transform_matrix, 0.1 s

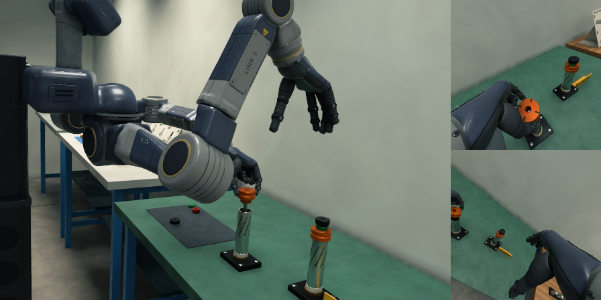R 374 -460 463, 0 0 -100, 100 0 0, 96, tips 15 -12 123, 21 106 124, 4 106 125, -13 107 122, -28 104 102. L 504 -138 220, -9 -40 -91, -98 21 0, 29, tips 15 -16 124, 15 -75 125, 7 -45 63, -10 -42 56, -22 -41 51. Base. Camera -160 -1034 549, 53 83 -19, 85 -53 8
right matrix: 0.000 1.000 -0.002 0.374 1.000 0.000 0.002 -0.460 0.002 -0.002 -1.000 0.463; gripper: 0.096; thumb: 0.015 -0.012 0.123; index: 0.021 0.106 0.124; middle: 0.004 0.106 0.125; ring: -0.013 0.107 0.122; little: -0.028 0.104 0.102
left matrix: -0.187 -0.978 -0.086 0.504 -0.894 0.206 -0.397 -0.138 0.406 0.003 -0.914 0.220; gripper: 0.029; thumb: 0.015 -0.016 0.124; index: 0.015 -0.075 0.125; middle: 0.007 -0.045 0.063; ring: -0.010 -0.042 0.056; little: -0.022 -0.041 0.051
base: 0.000 0.000 0.000

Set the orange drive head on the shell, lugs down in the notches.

right matrix: 0.000 1.000 -0.002 0.374 1.000 0.000 0.003 -0.460 0.003 -0.002 -1.000 0.463
left matrix: -0.187 -0.979 -0.086 0.504 -0.894 0.206 -0.397 -0.137 0.406 0.002 -0.914 0.210; gripper: 0.014; thumb: 0.017 -0.041 0.119; index: 0.018 -0.051 0.119; ring: -0.010 -0.042 0.057; little: -0.021 -0.041 0.052
